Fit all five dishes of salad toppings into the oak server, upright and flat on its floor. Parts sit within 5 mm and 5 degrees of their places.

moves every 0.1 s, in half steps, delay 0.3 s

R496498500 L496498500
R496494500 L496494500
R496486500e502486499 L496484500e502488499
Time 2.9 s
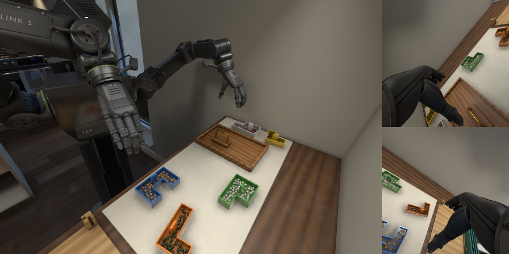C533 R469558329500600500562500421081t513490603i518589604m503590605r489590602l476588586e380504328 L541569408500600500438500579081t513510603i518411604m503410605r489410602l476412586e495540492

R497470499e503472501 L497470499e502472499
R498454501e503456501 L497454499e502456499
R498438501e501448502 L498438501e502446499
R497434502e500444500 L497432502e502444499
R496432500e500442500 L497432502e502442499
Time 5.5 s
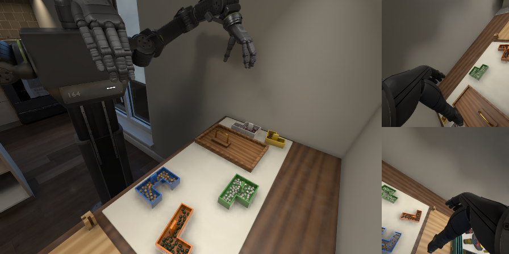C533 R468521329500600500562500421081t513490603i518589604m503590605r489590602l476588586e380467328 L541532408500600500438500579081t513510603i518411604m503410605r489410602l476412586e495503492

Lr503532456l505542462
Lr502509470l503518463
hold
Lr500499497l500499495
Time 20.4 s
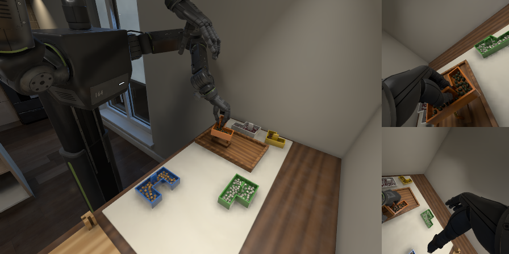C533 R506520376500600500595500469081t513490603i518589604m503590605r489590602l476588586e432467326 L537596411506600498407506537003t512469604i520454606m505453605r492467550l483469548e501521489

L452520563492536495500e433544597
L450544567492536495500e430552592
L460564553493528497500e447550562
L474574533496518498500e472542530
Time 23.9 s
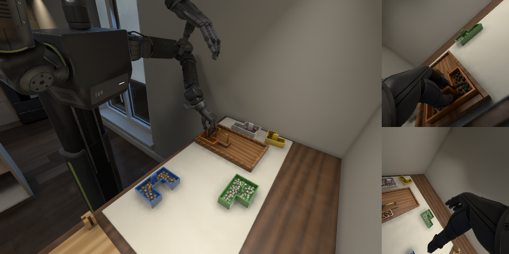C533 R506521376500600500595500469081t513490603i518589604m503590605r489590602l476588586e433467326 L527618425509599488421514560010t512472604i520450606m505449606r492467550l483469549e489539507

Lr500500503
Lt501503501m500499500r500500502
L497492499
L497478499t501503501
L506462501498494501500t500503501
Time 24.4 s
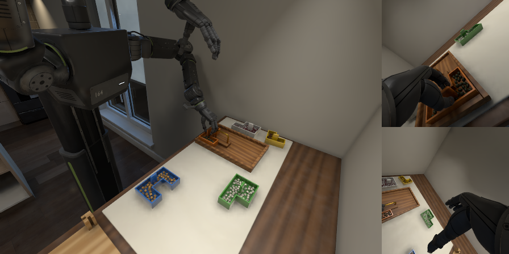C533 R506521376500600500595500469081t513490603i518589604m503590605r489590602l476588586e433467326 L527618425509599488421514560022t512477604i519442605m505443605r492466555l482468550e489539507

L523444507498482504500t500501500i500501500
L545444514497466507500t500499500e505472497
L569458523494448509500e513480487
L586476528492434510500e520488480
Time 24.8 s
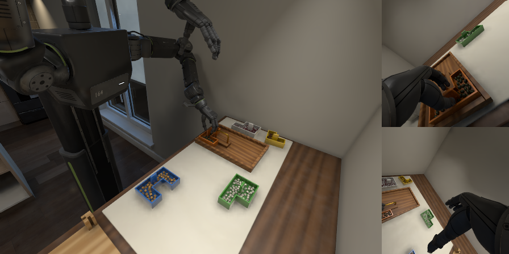C533 R506521376500600500595500469081t513490603i518589604m503590605r489590602l476588586e433467326 L527615425509599488420514559025t513480605i519442605m505442605r492466555l482468550e488538508

L597490533490426511500e527496471
L601494536489424509500
L601496536488424507500
L601496536487422506500
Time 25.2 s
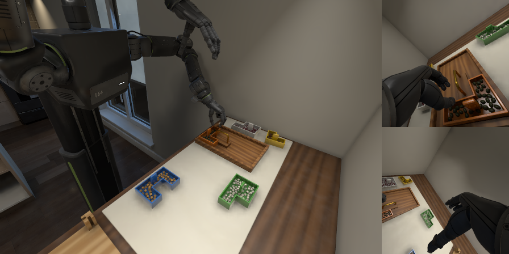C533 R506520376500600500595500469081t513490603i518589604m503590605r489590602l476588586e433467326 L538609429507599487407511535024t513479605i519443605m505442605r492466555l482468550e489535507

L601498536487422506500
L601498536486422504500
L601498536485422502500e536512444
L601500536486422500500e539512435
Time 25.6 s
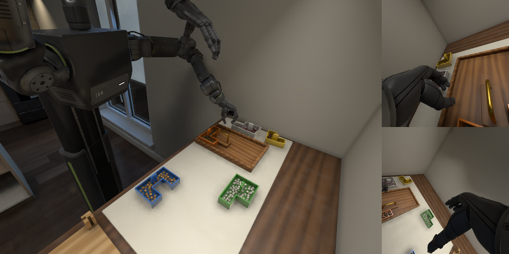C533 R506520376500600500595500469081t513490603i518589604m503590605r489590602l476588586e433467326 L554609434508598483400507495024t513479605i519443605m505442605r492466555l482468550e494535502

L601502536485422498500
L594504533486426497500
L582506529488436496500
L562510523492450495500
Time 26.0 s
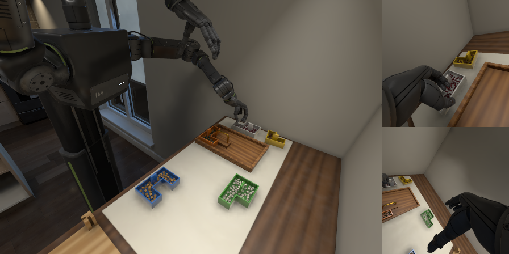C533 R506521376500600500595500469081t513490603i518589604m503590605r489590602l476588586e432467326 L570609440513597480411503455024t513479605i519443605m505442605r492466555l482468550e499537495

L542514514495464496500
L523516509498478497500
L509514504
hold
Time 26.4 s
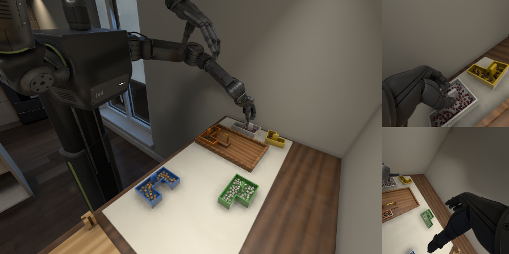C533 R506521376500600500595500469081t513490603i518589604m503590605r489590602l476588586e432467326 L583610444521596479430500428024t513479605i519443605m505442605r492466555l482468550e504540485

hold
hold
hold
L499514498500500500500t500496500i500502500m500503500
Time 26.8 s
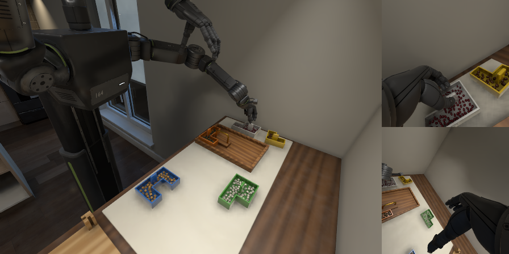C533 R506520376500600500595500469081t513490603i518589604m503590605r489590602l476588586e432467326 L585612445523595480436500424024t513479605i519443605m505442605r492466555l482468550e505542481

L499530498t500494500i500504500m500505500
L499542498m500505500
L497542499t499494500i500504500m500506500
L496530498t499494500i500504500m500506500
Lt500494500i500504500m500506500
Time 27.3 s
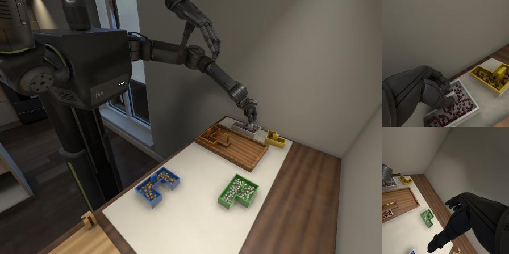C533 R506520376500600500595500469081t513490603i518589604m503590605r489590602l476588586e432467326 L585614445523595480436500424019t513476605i519444605m505445605r492466555l482468550e505543480

Lt500494499i500504500m500506499
L497500499t500498499i500505500m500501499
Lt500499499i500505500
Lt500494498i500501499m499503498
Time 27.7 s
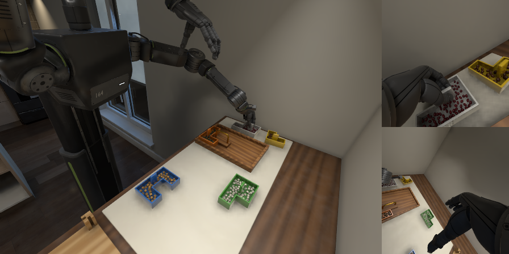C533 R506521376500600500595500469081t513490603i518589604m503590605r489590602l476588586e432467326 L585620445523595480436500424007t512470605i520449605m506451606r492466555l482468550e505546478

Lt501486496i499503498m499507498r500500499l500499499
L497498499t502479492i499506497m499510496r500500497l500500498
Lt503478492i498508497m499510496
Lt502480492m500511495l501500498
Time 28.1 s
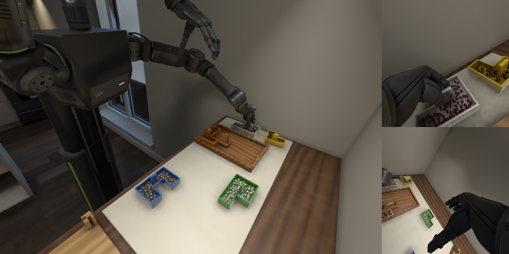C533 R506520376500600500595500469081t513490603i518589604m503590605r489590602l476588586e432467326 L585620445523595480436500424005t512470605i520452606m505452605r492466555l482468550e505547478

Li498509497r500500498l501499498
Lm500511495r500500498
Ll501501501
Lm498509496
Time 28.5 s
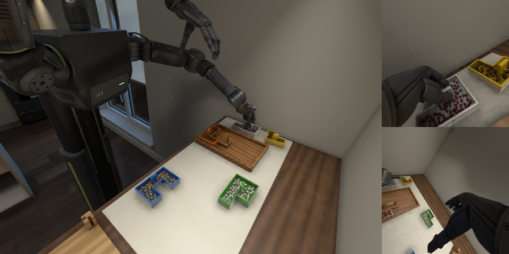C533 R506521376500600500595500469081t513490603i518589604m503590605r489590602l476588586e432467326 L585620445523595480436500424003t513467605i519451605m505452606r492466552l482467548e505547478

hold
Li499509496l501501501
Ll501501501
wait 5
L496480498e501486502
L496462493500504500500e503474505
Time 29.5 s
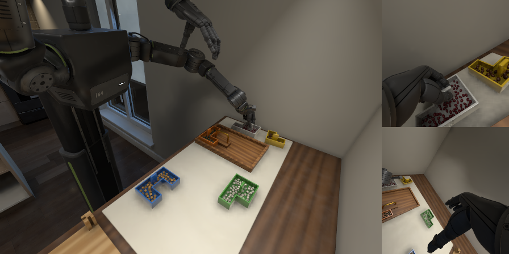C533 R506520376500600500595500469081t513490603i518589604m503590605r489590602l476588586e432467326 L585620445523595480436500424003t513467605i520452605m505452606r492467551l484469548e505547478

L489444476500520500500
L481436455501538502500
L471444435501556502500
L467458422502568503500
L463474412504574502500
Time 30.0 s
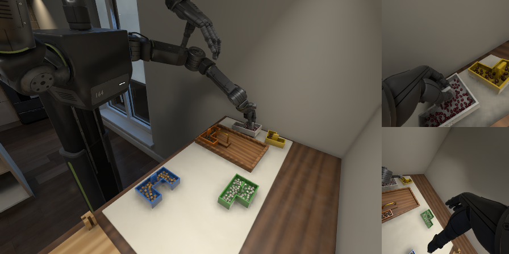C533 R506521376500600500595500469081t513490603i518589604m503590605r489590602l476588586e432467326 L585616444523595480434500425003t512467605i520452605m505452606r492467551l484469548e505544479

L464486409504578502500e503486498
L463492408503578501500
L463494408503580501500
L462494406503580501500
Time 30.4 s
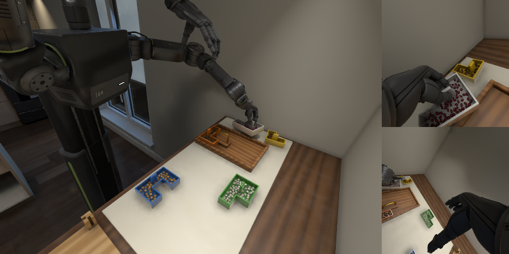C533 R506520376500600500595500469081t513490603i518589604m503590605r489590602l476588586e432467326 L581610433514596475414500450003t512467605i520452605m505452606r492467551l484469548e504540483

L462496406503580501500
L462496406503578501500e514492463
L463496405503578498500e516490454
L463496405503578498500
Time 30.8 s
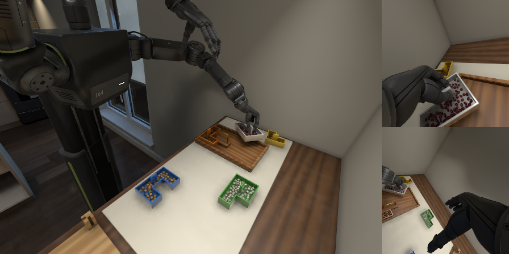C533 R506521376500600500595500469081t513490603i518589604m503590605r489590602l476588586e432467326 L575609419502596473401500489003t512467605i520452605m505452606r492467551l484469548e505538482

L465498406502578496500
L465500415501570497500
L470504427501560497500
L476510447501544497500
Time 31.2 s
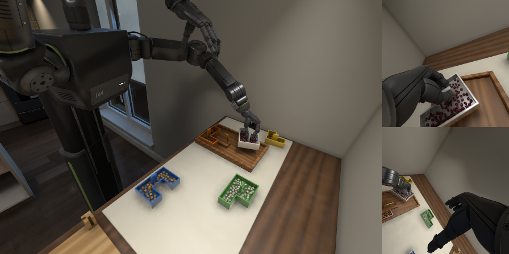C533 R506521376500600500595500469081t513490603i518589604m503590605r489590602l476588586e432467326 L570609405492597477405499531003t512467605i520452605m505452606r492467551l484469548e507537476

L482512464502530499500
L489510479500518500500
L494506490
hold
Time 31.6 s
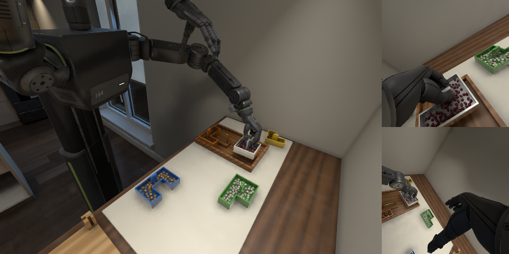C533 R506521376500600500595500469081t513490603i518589604m503590605r489590602l476588586e432467326 L565610393485597482420500561003t512467605i520452605m505452606r492467551l484469548e508540469

L496500500
L496498500
hold
hold
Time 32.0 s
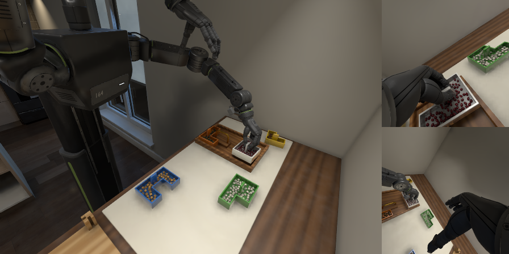C533 R506521376500600500595500469081t513490603i518589604m503590605r489590602l476588586e432467326 L564612391484597483425499567003t512467605i520452605m505452606r492467551l484469548e508543467

L496498498508496497500
L496502498513492499500
L496506498513490499500
L497510499
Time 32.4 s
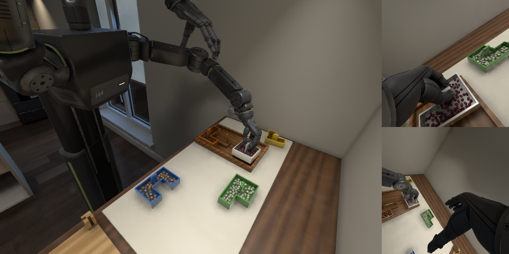C533 R506521376500600500595500469081t513490603i518589604m503590605r489590602l476588586e432467326 L564612391484597483425500567003t512467605i520452605m505452606r492467551l484469548e508543467

L497516499
L497520499
L497520499
L497516499
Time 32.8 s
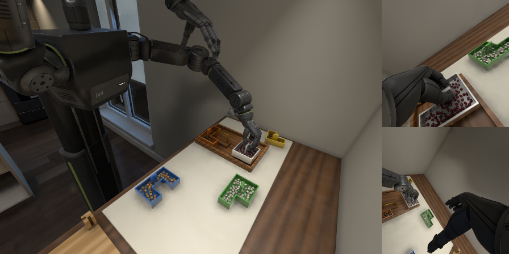C533 R506521376500600500595500469081t513490603i518589604m503590605r489590602l476588586e432467326 L564614391485598488423496564003t512467605i520452605m505452606r492467551l484469548e509541465

L497508499
L496504500
hold
hold
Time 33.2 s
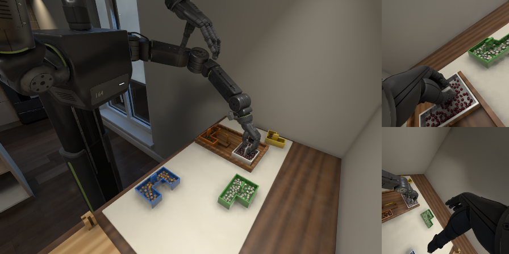C533 R506521376500600500595500469081t513490603i518589604m503590605r489590602l476588586e432467326 L564617391485598488422496563003t512467605i520452605m505452606r492467551l484469548e509543464

hold
hold
Le500498496
hold
L496498500
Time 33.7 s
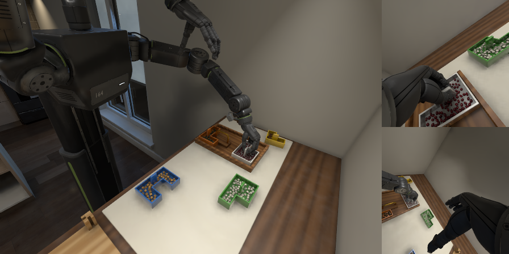C533 R506520376500600500595500469081t513490603i518589604m503590605r489590602l476588586e432467326 L564618391485598488422496563003t512467605i520452605m505452606r492467551l484469548e509544464

hold
hold
L497500499t502485495i499507498m499507497l500501501
Lt500495498i500502499m500503499
L497500499t500501500i500499500m500499500l500499500
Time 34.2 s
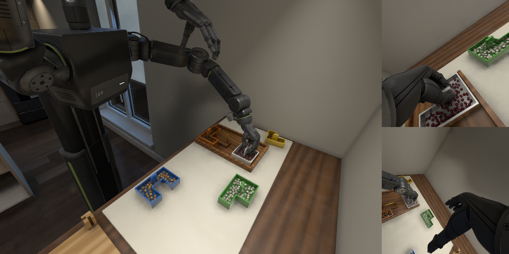C533 R506521376500600500595500469081t513490603i518589604m503590605r489590602l476588586e432467326 L564618391485598488422496563003t512467605i520452605m505452606r492467551l484469548e509543464

Lt500501500i500498500l500499499
Lt500501500i500498500m500498500
Lt500502500i500497500m500497500
Lt500507499i500494500m500494499r500500501l500500501
Lt500510499i500491500m500492499r500500503
Lt500508499i500494500m500494499l500499501
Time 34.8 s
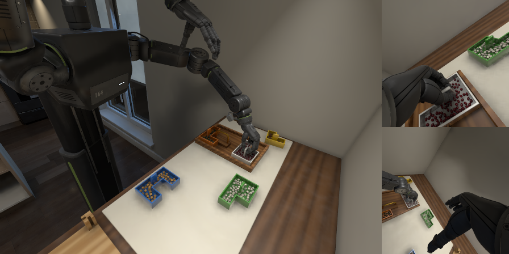C533 R506521376500600500595500469081t513490603i518589604m503590605r489590602l476588586e432467326 L564618391485598488422496563007t512470605i520450605m505450606r492466550l483469548e509543463

Li500498500m500497500r499500503
L496496500
L496486500l500499501
L495472496r500500501
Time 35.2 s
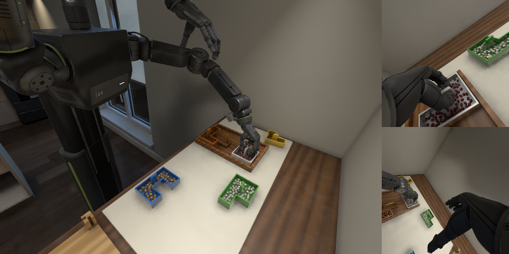C533 R506521376500600500595500469081t513490603i518589604m503590605r489590602l476588586e432467326 L564618391485598488422496563024t512478604i520442605m505442605r492467553l483468549e509544463

L489456479504500495500i500500501r500500501
L480448453510500489500e510452468
L467454417519502481500e509442433
L458464389526500477500
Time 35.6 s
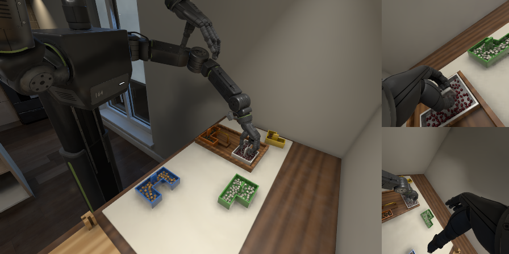C533 R506521376500600500595500469081t513490603i518589604m503590605r489590602l476588586e432467326 L564616391485598488422496563024t512479604i520443605m505442605r491467555l482467550e509543464

L450478368530500472500
L447486361531500471500
L446494359532500468500e475512352
L447500361530500469500e461524345
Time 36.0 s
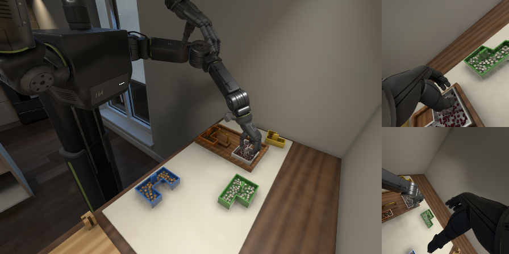C533 R506520376500600500595500469081t513490603i518589604m503590605r489590602l476588586e432467326 L560610379494600498422497563024t512479604i520443606m505442605r492467555l482467550e510535457

L451506375527500471500e451534356
L456508393523500476500e447544375
L466512424517500482500e454546408
L477516453511500488500e464544440
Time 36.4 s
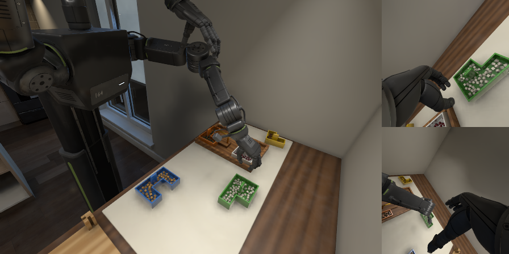C533 R506521375500600500595500469081t513490603i518589604m503590605r489590602l476588586e432467326 L553609358510598515422498563024t512479604i520443606m505442605r492467555l482467550e508534435

L488516477e477534467
Le488530489
L497506499
hold
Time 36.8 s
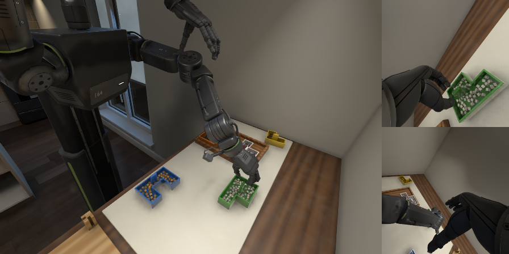C533 R506521375500600500595500469081t513490603i518589604m503590605r489590602l476588586e432466326 L548611346519595524422500562024t512479604i520443606m505442605r492467555l482467550e501540419

hold
hold
hold
hold
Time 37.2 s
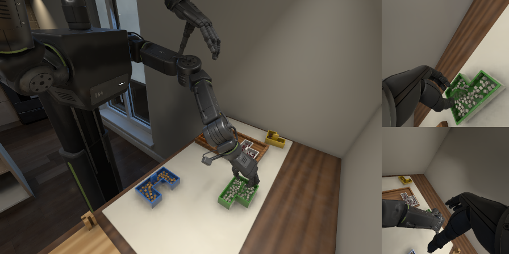C533 R506521375500600500595500469081t513490603i518589604m503590605r489590602l476588586e432467326 L548613345519595524422500563024t512479604i520443606m505442605r492467555l482467550e499544417

hold
L499498506
hold
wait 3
L498510501t501496501i500507500m500505500
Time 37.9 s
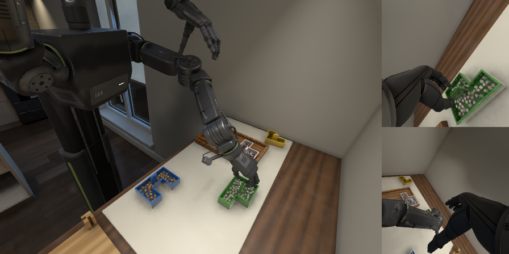C533 R506520375500600500595500469081t513490603i518589604m503590605r489590602l476588586e432467326 L548613346519595524422500563024t512479604i520443606m505442605r492467555l482467550e500544418

L501524502e489532493
L499536503501500502500i500507500m500505500e484546494
L499540503t500495500i500507499m500506500e481550493
L498530504t500494500i500507500m500505500e486538492
Lt500494500i500504500m500506500
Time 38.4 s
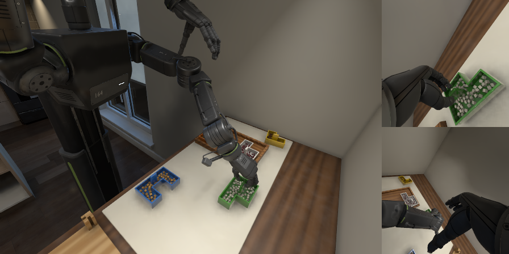C533 R506520375500600500595500469081t513490603i518589604m503590605r489590602l476588586e432467326 L549615345519595524422500563016t513476605i520449606m505446605r492467555l482467550e499545417

Lt500494500i499501500m500506500
Lt500497500i499500499m500506500
Lt500495498i499506498m500502498
Lt501488496i498510497m499505497r500499499l500500498
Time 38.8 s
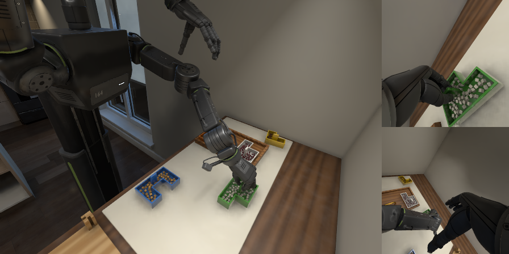C533 R506521375500600500595500469081t513490603i518589604m503590605r489590602l476588586e432467326 L549619346519595525422499563006t513471605i521453607m505452606r492467555l482467550e497551417

Lt502481492i498513496m499508495r500500497
Lt502479491m499509495
Lt503478491r500500498l501500498
Lr500500498
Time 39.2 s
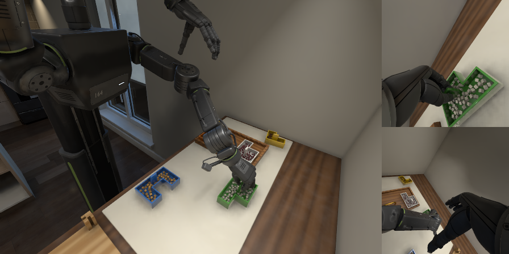C533 R506520375500600500595500469081t513490603i518589604m503590605r489590602l476588586e432467326 L549619346519595525422499563004t512471605i520455606m505454605r492466555l482467549e497551417

Lt502479492r500500498l501499498
Lr500500498l500500498
Lm499508496r500500498l501501501
Lt503479491i496509496
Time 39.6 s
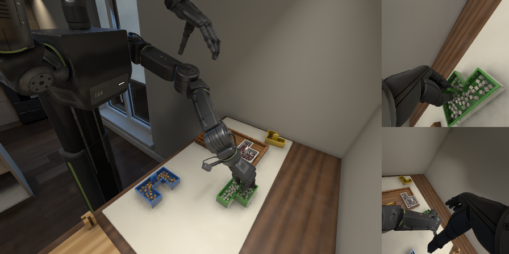C533 R506520375500600500595500469081t513490603i518589604m503590605r489590602l476588586e432467326 L549619346519595525422499563003t513470605i522456606m505455605r492466552l483467547e497551417

hold
Ll501501501
Li498509497l501501501
Lt503479492
